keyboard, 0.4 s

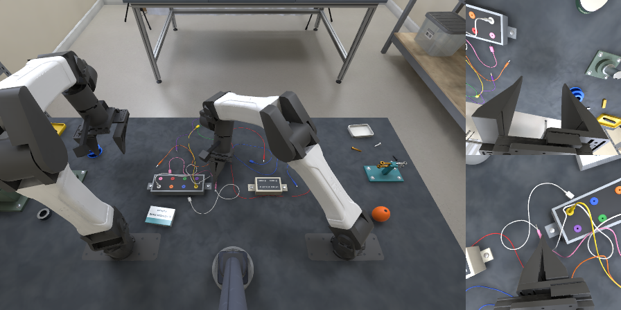R -57 620 341, -13 83 -54, -97 -1 23, 0. L -360 522 385, 5 100 0, -100 5 -4, 75. Head 0 54. Camera 635, 0 81 58, 100 0 0

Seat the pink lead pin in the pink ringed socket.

R> a2 r3 k1 j1 z16
